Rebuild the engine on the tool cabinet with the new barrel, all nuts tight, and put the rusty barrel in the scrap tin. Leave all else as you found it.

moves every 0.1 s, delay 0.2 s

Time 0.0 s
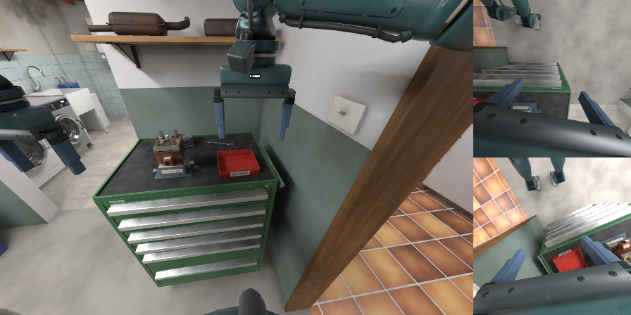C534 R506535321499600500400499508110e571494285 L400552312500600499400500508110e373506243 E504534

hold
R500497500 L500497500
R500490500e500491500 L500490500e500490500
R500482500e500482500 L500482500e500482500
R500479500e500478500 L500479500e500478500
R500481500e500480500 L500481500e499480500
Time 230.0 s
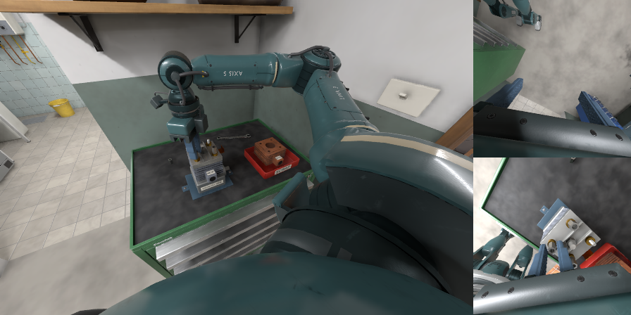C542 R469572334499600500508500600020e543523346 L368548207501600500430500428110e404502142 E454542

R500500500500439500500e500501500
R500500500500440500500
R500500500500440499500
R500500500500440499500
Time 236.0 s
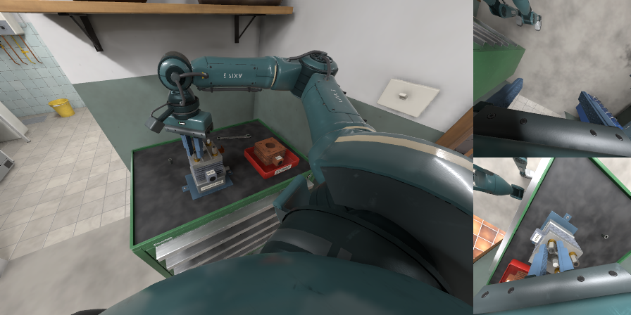C542 R469573334499600501402499519020e543525347 L368548207501600500430500428110e404502142 E454542

R500499500500465500500
R500500500500487500500
hold
hold
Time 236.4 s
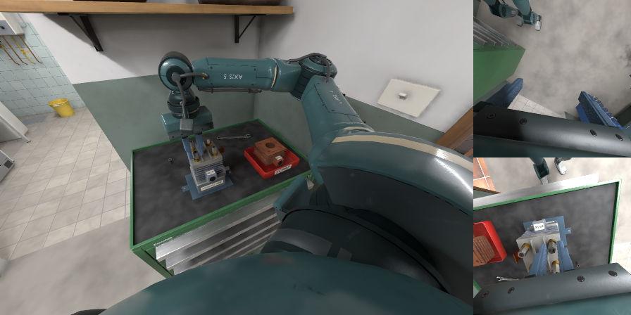C542 R469573334499600500414499449020e543526347 L368548207501600500430500428110e404502142 E454542

R500500500500524500480
R500500500500547500500
R500500500500555500500
R500500499500556500500e500494499
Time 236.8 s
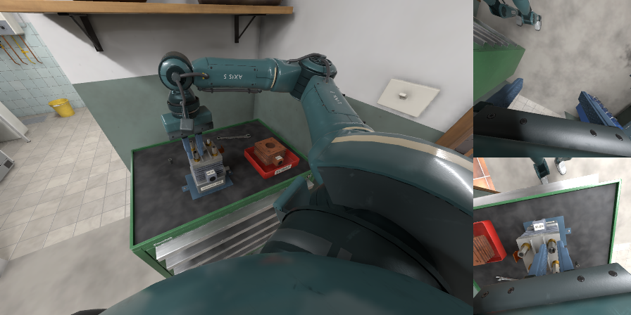C542 R469573334499600500409499459018e543526347 L368548207501600500430500428110e404502142 E454542

R500500499500556500500
R500500500500557500500
R499500500500557500500
R499500500500556500500e500494499
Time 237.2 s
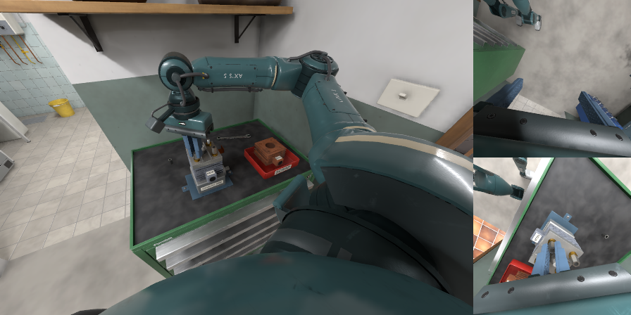C542 R469573334499600500408499539012e543524346 L368548207501600499430500428110e404502142 E454542

R499500500500556500500
R499500500501556500500
R499500500501557500500
R499500500501556500500
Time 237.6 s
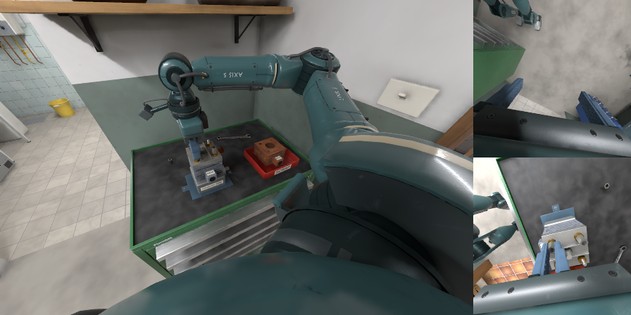C542 R469573334500600500468500595012e543523346 L368548207501600500430500428110e404502142 E454542

R499500500501556500500e501495499
R499500500501555500500
R499499500501548500500
R499499501501540500500
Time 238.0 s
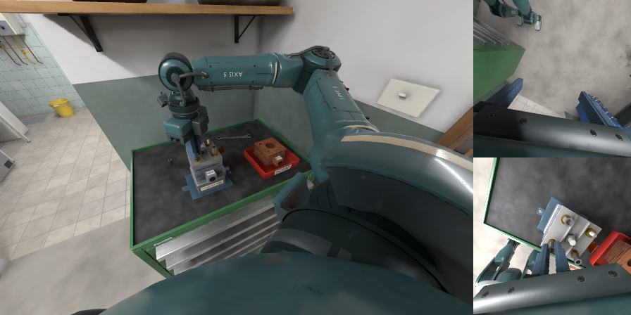C542 R469573333500600500549500587012e543522346 L368548207501600500430500428110e404502142 E454542

R499499501501536500500
R499499501501535500500e500495499
R500499501501535500500
R500499501501535500500
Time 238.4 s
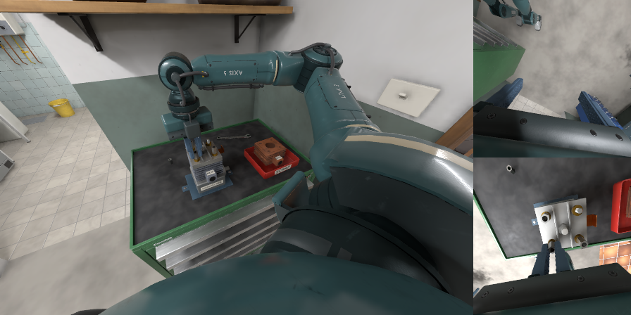C542 R469573333499600500591501541012e543521346 L368548207501600500430500428110e404502142 E454542

R500499501501535500500
R500499501501536500500
R500499501501536500500e500495499
R500499501501534500500
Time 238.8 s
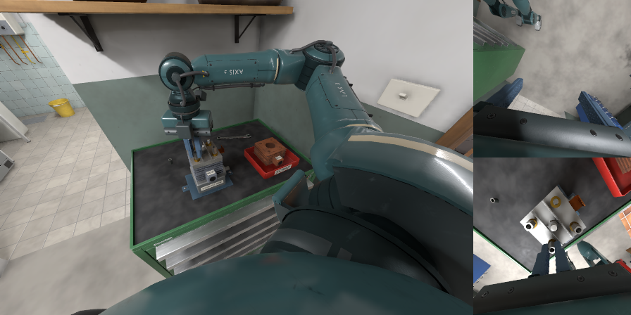C542 R469573333499600500600501491012e543520345 L368548207501600499430500428110e404502142 E454542

R500500500500493500500
hold
hold
hold
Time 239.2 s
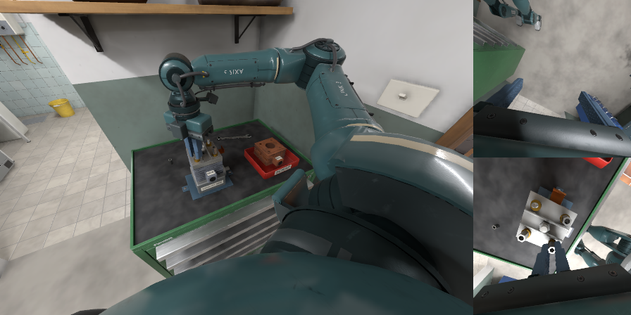C542 R469573334499600500593501463012e543519345 L368548207501600500430500428110e404503142 E454542

hold
R500500500500514500500
R500500500500527500500
R500500500500522500500
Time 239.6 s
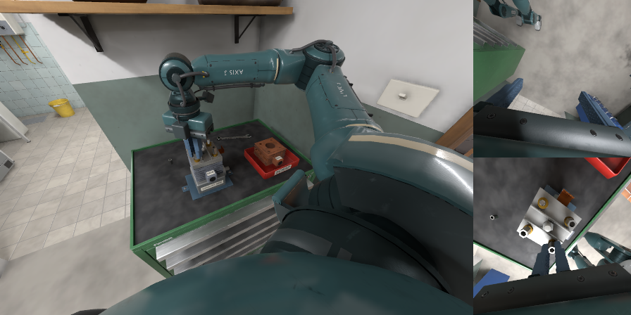C542 R469573333499600500595501469012e543520345 L368548207501600500430500428110e404503142 E454542

R500500500500510500500
hold
hold
R500500500500503500510
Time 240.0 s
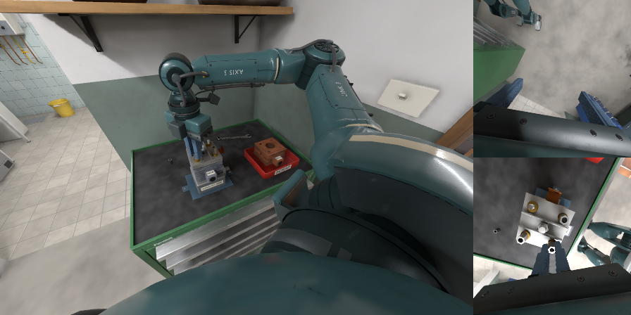C542 R469573333499600500586501448012e543519345 L368548207501600500430500428110e404503142 E454542

hold
hold
hold
hold
hold
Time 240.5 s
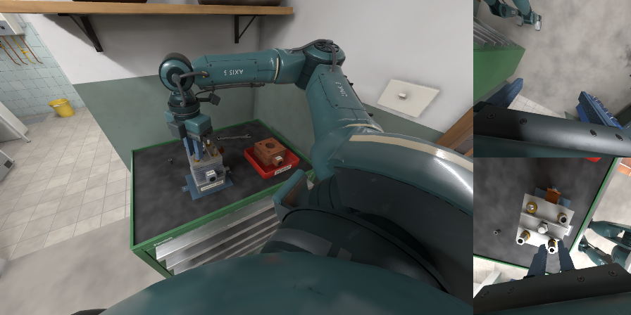C542 R469573333499600500584501446022e543519345 L368548207501600500430500428110e404503142 E454542

R498491502500496500500
R494484505500491500500
R486487512500481500500
R478494519500469500500
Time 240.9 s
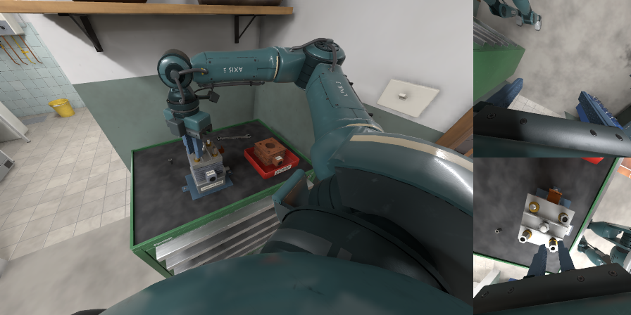C542 R468570334499600500586501450022e543519345 L368548207501600499430500428110e404503142 E454542

R472498525500458500500
R467501528500452500500e469501500
R467509529500451500500e467504499
R468519527501453501500
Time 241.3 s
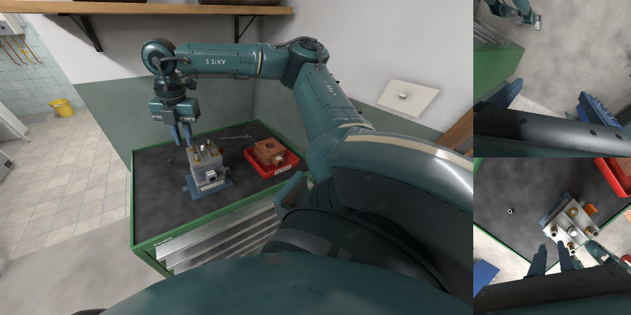C542 R459568343499600499600501497022e535519346 L368548207501600499430500428110e404503142 E454542

R471530525501458501500
R475538522501462501500
R476542521500464500500
R477543520500466500500
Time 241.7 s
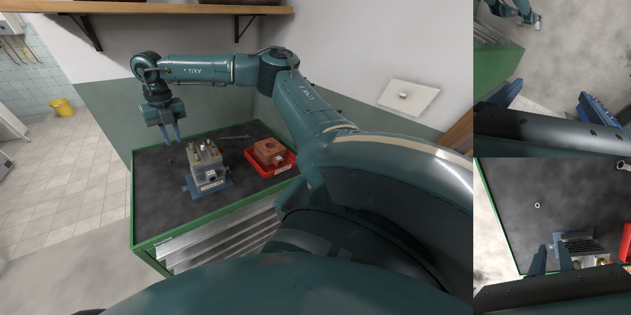C542 R445577354500600500581501559022e521522345 L368548207501600500430500428110e404502142 E454542

R477543520501466501500
R478541519501467501500
R482532516501473501500
R487523511500481501500
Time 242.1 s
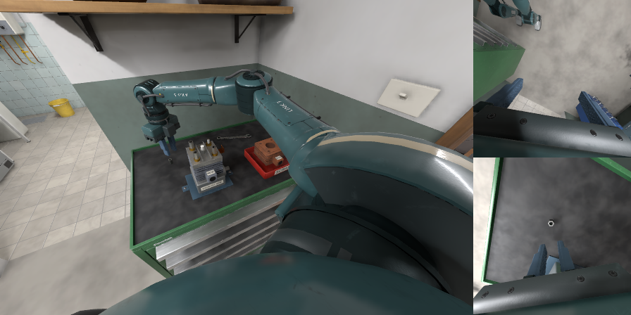C542 R435597364500600500536500593022e506535342 L368548207501600499430500428110e404502142 E454542

R493512506500490501500
hold
R500500500501500500500
hold
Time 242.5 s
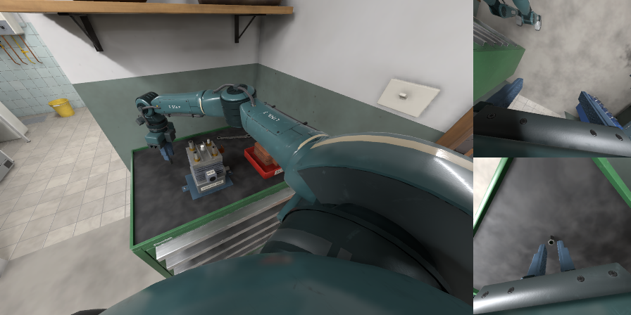C542 R431603367499600499519501598022e501539340 L368548207501600499430500428110e404502142 E454542

hold
hold
R498506501500501500500
R497512500500502500500
R498515499500502500500
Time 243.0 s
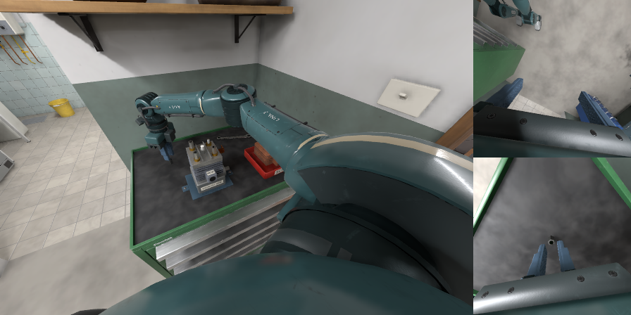C542 R431603367500600500519500598022e501539340 L368548207501600500430500428110e404502142 E454542

R499514500
R500509500
hold
hold
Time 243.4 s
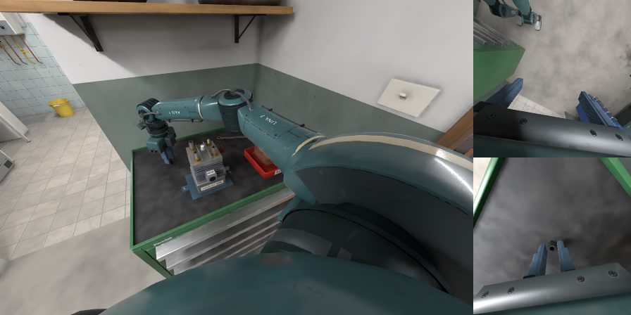C542 R430609367500600500521500598022e499542339 L368548207501600500430500428110e404502142 E454542

R500500500500500500478
hold
hold
hold
hold
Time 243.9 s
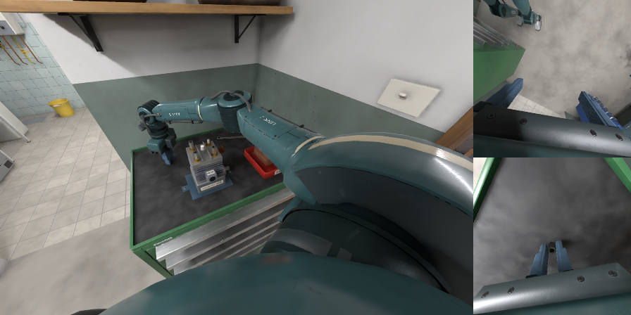C542 R430610367500600500521500598013e499542339 L368548207501600500430500428110e404502142 E454542

hold
R501488500500498500500
R503476499500495500500
R510466497500487500500
R517461495500477500500
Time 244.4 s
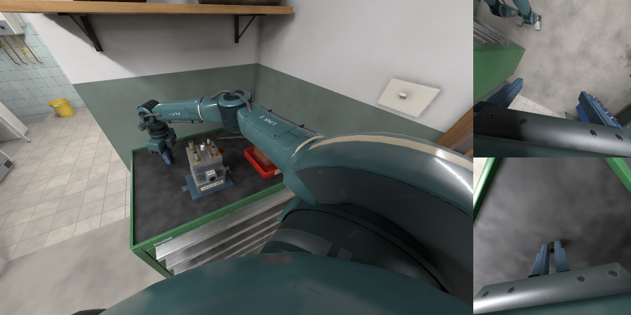C542 R430608367500600500520500598012e499541339 L368548207501600499430500428110e404502142 E454542

R523458494500468500500
R527459492500461500500e532478510
R531461490499455499500e534480508
R534463489499451499500e536483506
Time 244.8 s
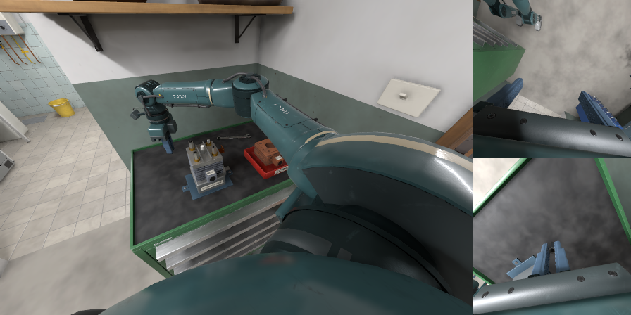C542 R437592365499600501488499599012e509533343 L368548207501600500430500428110e404502142 E454542

R535464489499450499500e536485504
R535464489500449499500
R535466489500449499500
R535471489499449500500
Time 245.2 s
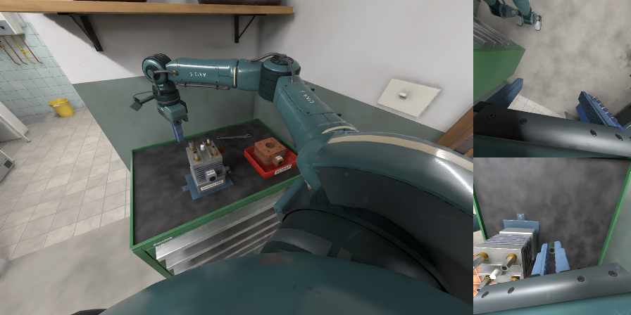C542 R451575360499600501427499568012e525525346 L368548207501600500430500428110e404502142 E454542

R535481489499449499500
R534491490500451499500
R528500491500459499500
R521507493499468499500
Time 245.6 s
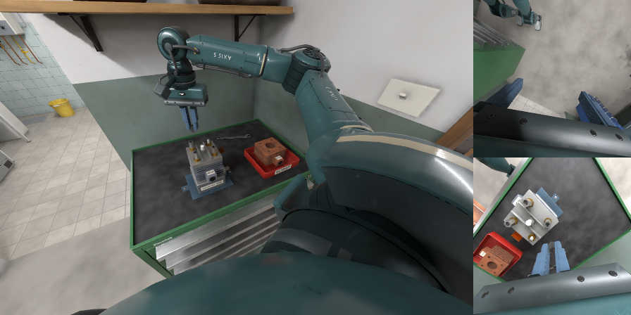C542 R466563355499600501400499499012e539523346 L368548207501600500430500428110e404502142 E454542

R512512496499481500500e515503498
R506514499499491500500e508503499
R502509500
hold
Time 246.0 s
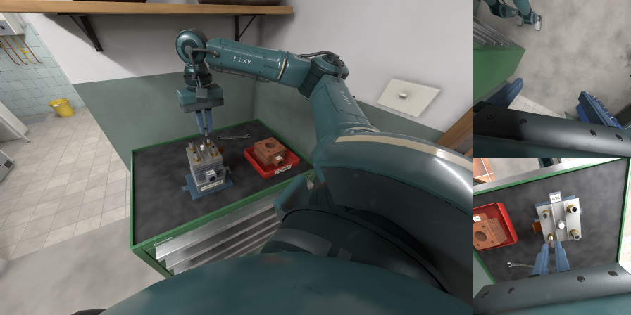C542 R476566352499600500413499451012e550526346 L368548207501600500430500428110e404502142 E454542

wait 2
R500500500
R500501500
R500504500
R500508500
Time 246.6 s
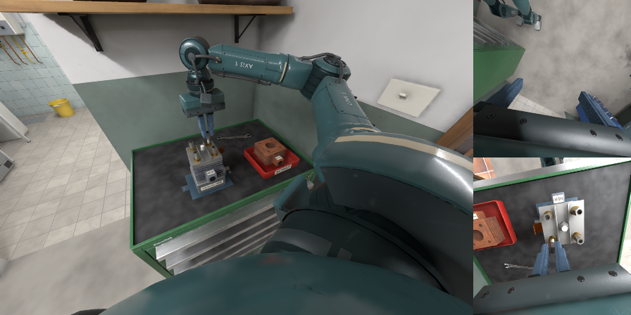C542 R476568352499600500413499450012e550526346 L368548207501600500430500428110e404502142 E454542

R500510500
R500510500
hold
R500502500
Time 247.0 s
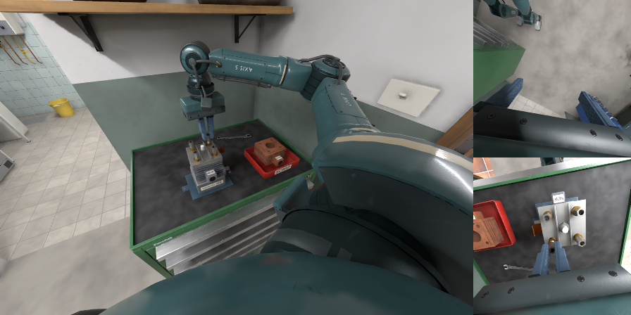C542 R476571352499600500413499450012e550527346 L368548207501600500430500428110e404502142 E454542

hold
hold
R500500500
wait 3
R500501500500523500505
R500502500500546500500
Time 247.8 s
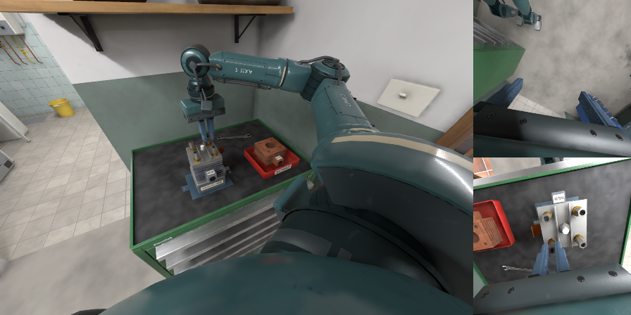C542 R476572352499600500413499450012e550528346 L368548207501600500430500428110e404502142 E454542

R500502500500555500500
R500502500500556500500e499498500
R500502500500557500500
R500502500500557500500
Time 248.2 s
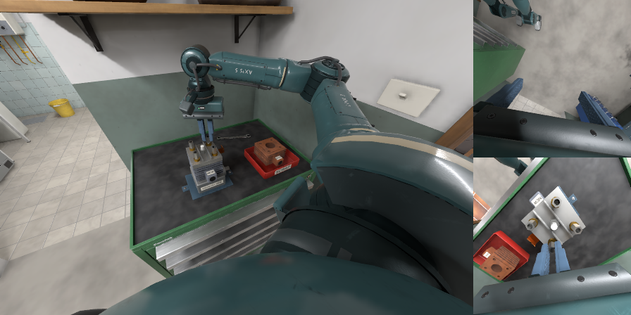C542 R476572352499600500401499512012e550528346 L368548207501600500430500428110e404502142 E454542

R500502500500557500500e501496499
R500502500500556500500
R500502500500556500500
R500502500500556500500
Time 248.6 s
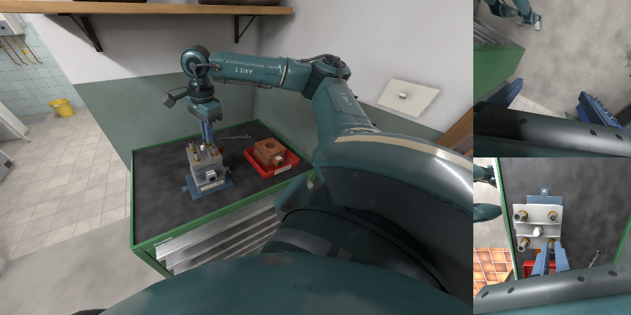C542 R476572352499600500443499582012e550526346 L368548207501600500430500428110e404502142 E454542

R500502500500557500500
R500502499500557500500
R501502499500557500500e501496499
R501502499500556500500
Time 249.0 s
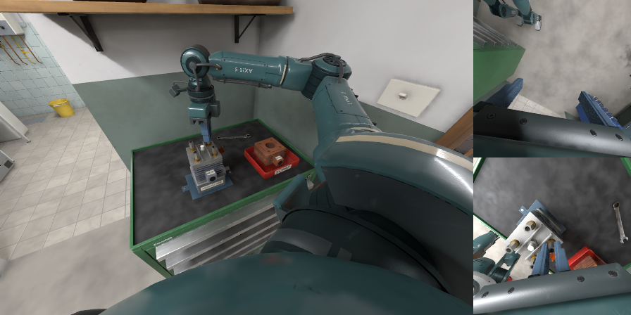C542 R476572352499600500523500597012e550526346 L368548207501600500430500428110e404502142 E454542

R500502499500556500500
R500502499500557500500
R500502499500556500500
R500502499500556500500e501495499
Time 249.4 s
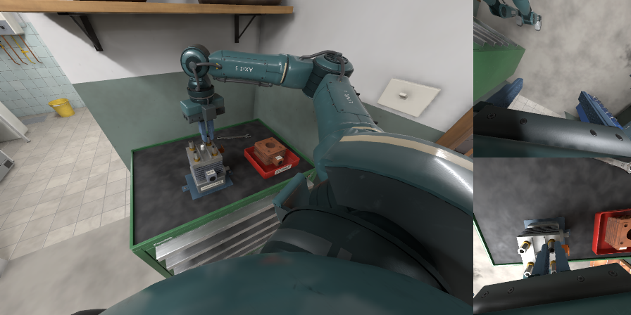C542 R476572352499600501588501548012e550525345 L368548207501600500430500428110e404502142 E454542

R500502499500557500500
R500502499500557500500
R500503499500556500500
R500503499500556500500
